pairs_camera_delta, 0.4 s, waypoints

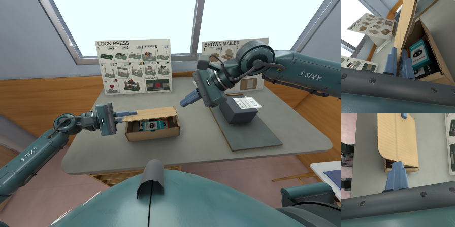R 47 -36 384, -65 42 63, -26 -91 34, 0. L -143 7 448, 94 -14 32, 7 97 23, 7. Base. Head -7 46. Camera 435, 0 -70 -72

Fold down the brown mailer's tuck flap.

R: position x=-101 y=+6 z=-25 rotation rx=-13.6 ry=+21.7 rz=-6.2 | L: position x=-1 y=+0 z=+1 rotation rx=-0.1 ry=+0.3 rz=-0.4 grip=-7 | base forward=+0 left=+0 turn_left=+0.0
